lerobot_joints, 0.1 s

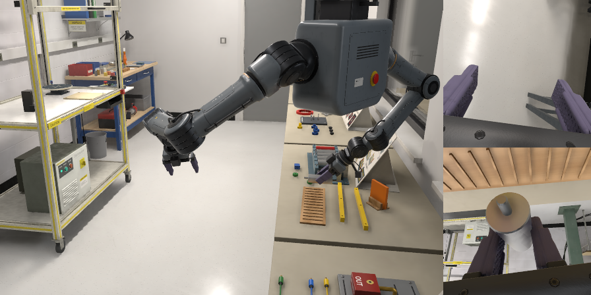R joints -44 61 -41 123 30 -18 16, 195 -251 967, 62 27 -73, -52 84 -13, 35. L joints 37 44 -45 83 -65 -10 -127, 529 214 1042, 19 -50 -85, -80 -58 16, 94. Torso joints 660. Base. Camera -708 1232 1657, 67 -67 -31, -71 -71 0
{"right_j1.pos": -44.5, "right_j2.pos": 61.2, "right_j3.pos": -40.7, "right_j4.pos": 122.6, "right_j5.pos": 29.5, "right_j6.pos": -17.5, "right_j7.pos": 16.2, "right_grip.pos": 37, "left_j1.pos": 36.9, "left_j2.pos": 43.8, "left_j3.pos": -45.5, "left_j4.pos": 83.0, "left_j5.pos": -64.8, "left_j6.pos": -10.2, "left_j7.pos": -126.6, "left_grip.pos": 100, "t1.pos": 660.5, "forward.pos": 0.0, "left.pos": 0.0, "turn_left.pos": 0.0}

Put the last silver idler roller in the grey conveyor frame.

{"right_j1.pos": -44.7, "right_j2.pos": 68.6, "right_j3.pos": -37.0, "right_j4.pos": 120.4, "right_j5.pos": 27.5, "right_j6.pos": -15.1, "right_j7.pos": 24.1, "right_grip.pos": 0, "left_j1.pos": 36.9, "left_j2.pos": 43.8, "left_j3.pos": -45.5, "left_j4.pos": 83.0, "left_j5.pos": -64.8, "left_j6.pos": -10.2, "left_j7.pos": -126.6, "left_grip.pos": 100, "t1.pos": 660.5, "forward.pos": 0.0, "left.pos": 0.1, "turn_left.pos": 0.0}
